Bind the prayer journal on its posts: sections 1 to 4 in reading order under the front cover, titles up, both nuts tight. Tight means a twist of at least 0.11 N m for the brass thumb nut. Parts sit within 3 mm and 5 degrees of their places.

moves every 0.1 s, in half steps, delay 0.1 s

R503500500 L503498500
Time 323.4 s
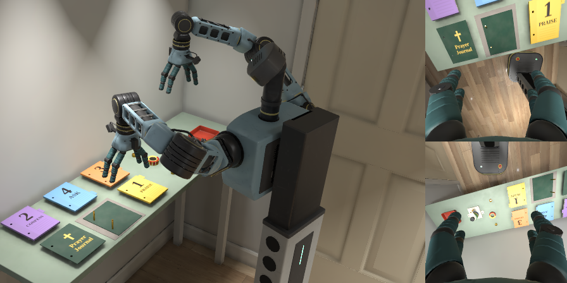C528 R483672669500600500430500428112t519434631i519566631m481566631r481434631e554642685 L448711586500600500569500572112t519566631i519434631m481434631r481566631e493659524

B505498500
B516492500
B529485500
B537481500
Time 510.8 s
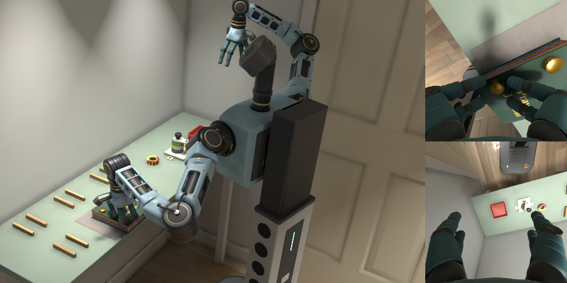C528 R536672747500600500430500428112t519434631i519566631m481566631r481434631e603651736 L444767593508600505444501583028t519522609i519478609m481476609r481524609e493721537

L485484514500474500500
L469490523500452500500r500499500
L448496537500424500500r500499500
L432498546500398500500
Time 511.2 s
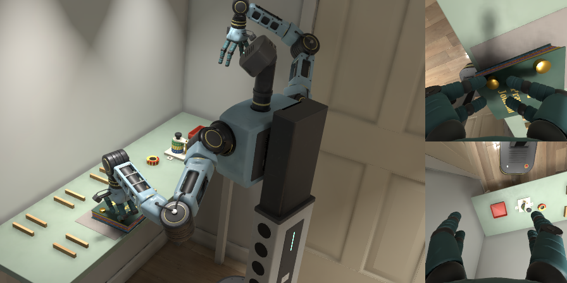C528 R536671747500600500430500428112t519434631i519566631m481566631r481434631e603651736 L442764595507600505434501575026t519521609i519479609m481478609r481522609e490721538

L424498550501386501500m500501500r500499500
L423498547501386501500t500499500r500499500
L437498538501404501500
L452498527501428501500
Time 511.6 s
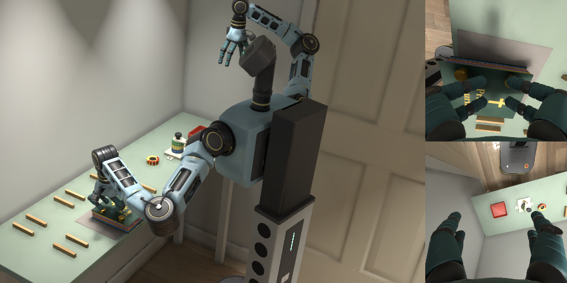C528 R535672747500600500430500428112t519434631i519566631m481566631r481434631e603651736 L430764603503600508404501526026t519521609i519479609m481479608r481521609e479721542

L470498516501454501500
L485500508500474503500
L495502503
hold
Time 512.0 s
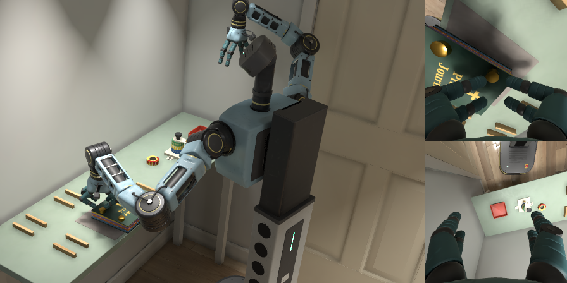C528 R536671746500600500430500428112t519434631i519566631m481566631r481434631e603651735 L423764606500600509400501493025t519520609i519479609m481479608r481521609e473720545

L501500499500500500500
hold
hold
L507498501
L513500503
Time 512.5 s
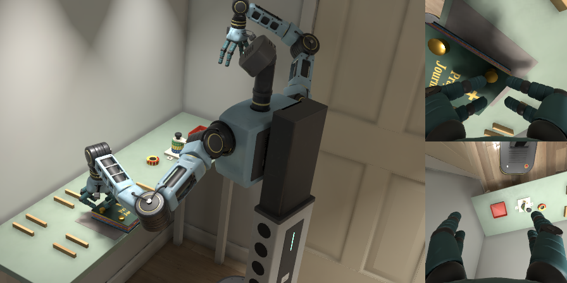C528 R536671746500600500430500428112t519434631i519566631m481566631r481434631e603651736 L423764607500600508400500491025t519520609i519479609m481479608r481521609e473720545

L516502503
L511506502
L507510501
L503512500
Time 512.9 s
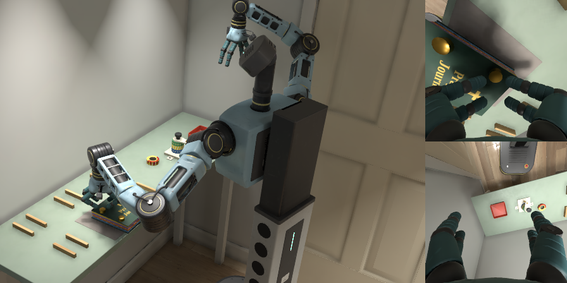C528 R536671746500600500430500428112t519434631i519566631m481566631r481434631e603651736 L425765607500600508400500491025t519520609i519479609m481479608r481521609e474720545

L503514500
L503512500
L503510500
L501506499
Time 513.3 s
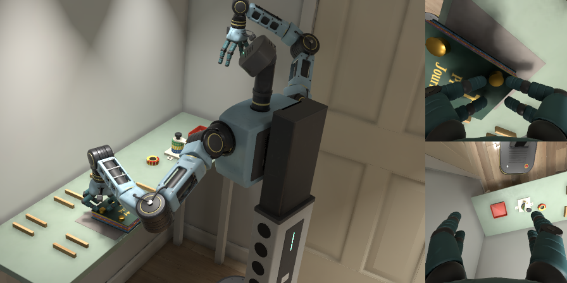C528 R536671746500600500430500428112t519434631i519566631m481566631r481434631e603651736 L425767607500600508400501491025t519520609i519479609m481479608r481521609e474720545

hold
hold
L503500500
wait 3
Lt500495500i500505500m500504501r500495500
hold
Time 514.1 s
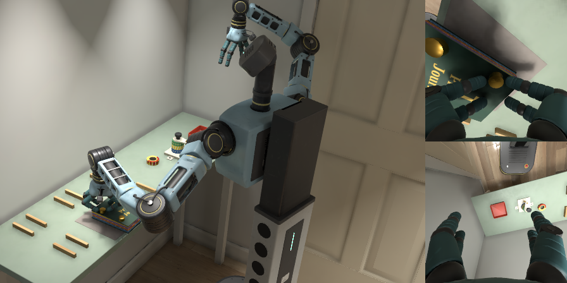C528 R536671746500600500430500428112t519434631i519566631m481566631r481434631e603651736 L425768607500600508400500492025t519520609i519479609m481479608r481521609e475721544

Lt500495500i500505500m500505500r500495500
Lt500501500i500499500m500505500r500495500
Lt500501500i500499500m500505500r500495500
Lm500505500r500495500
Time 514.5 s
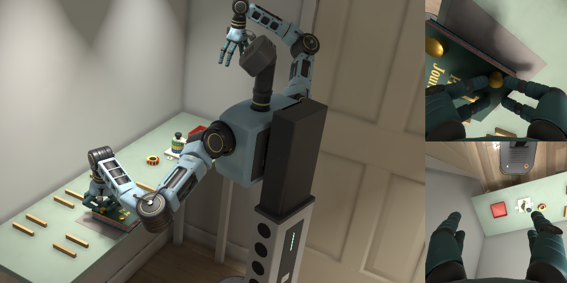C528 R536672747500600500430500428112t519434631i519566631m481566631r481434631e603651736 L425768607500600508400500491018t519517609i519482609m481484609r481515609e475721544

Lm500505500r500495500
Lm500505500r500495500
L503502500500502500500m500505500r500495500
Lm500505500r500495500
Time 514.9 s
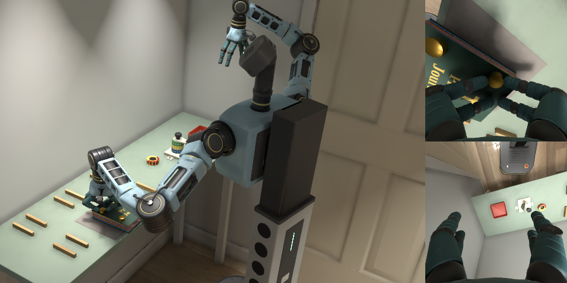C528 R536671747500600500430500428112t519434631i519566631m481566631r481434631e603651736 L425768607500600508400500492019t519517609i519481609m481490609r481509609e475721544

Li500501500m500500499r500500499
Lt500494497i500509495m500506494r500493494
Lt500489493i500516489m500513488r500487487
L501502499t500487490i500519485m500517484r500483484
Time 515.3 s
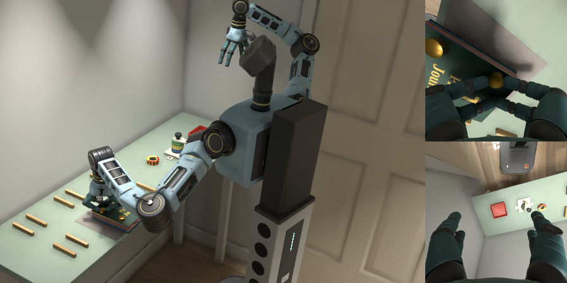C528 R536672747500600500430500428112t519434631i519566631m481566631r481434631e603651736 L425768607500600508400500492016t519516608i519483608m481494607r481505608e474721544

hold
Lt500488492i500518486
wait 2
L504500501501514501500
L506500500501528501500
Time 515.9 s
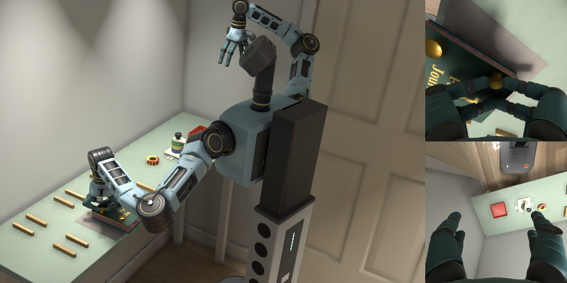C528 R536671747500600500430500428112t519434631i519566631m481566631r481434631e603651736 L425768607500600508400501492014t519515607i519484607m481495607r481504607e475721544

L508500500500538500500
L510500498500542500500
L510500498500542500500
L508498497500540500500
